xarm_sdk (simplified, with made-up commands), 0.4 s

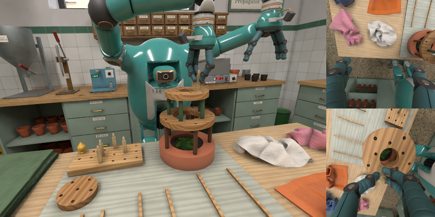R 419 60 1102, -6 -1 -100, -94 -34 6, 3, tips 0 -9 146, 12 10 147, -12 11 147. L 370 337 1157, 0 0 -100, 0 -100 0, 126, tips 0 75 145, 12 -74 147, -12 -74 147. Base. Camera 900 -151 1160, -94 17 -30, 19 98 -4
right.set_servo_cartesian([419.2, 59.5, 1101.5, 176.5, 0.9, -69.9])
right.set_gripper_position(19)
right.move_thumb(0.0, -9.4, 145.7)
right.move_index(11.5, 10.3, 146.6)
right.move_middle(-11.5, 10.8, 146.7)
left.set_servo_cartesian([370.2, 336.7, 1157.4, -179.8, -0.2, 0.0])
left.set_gripper_position(850)
left.move_thumb(0.0, 75.1, 145.4)
left.move_index(11.5, -74.0, 146.6)
left.move_middle(-11.5, -74.0, 146.6)
base.move(0.0, 0.0, 0.0)

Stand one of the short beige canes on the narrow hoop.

right.set_servo_cartesian([419.2, 59.5, 1100.5, 176.5, 0.9, -69.9])
right.set_gripper_position(64)
right.move_thumb(0.0, -13.2, 146.0)
right.move_index(11.5, 14.8, 146.8)
right.move_middle(-11.5, 15.1, 146.9)
base.move(-0.1, 0.0, 0.0)
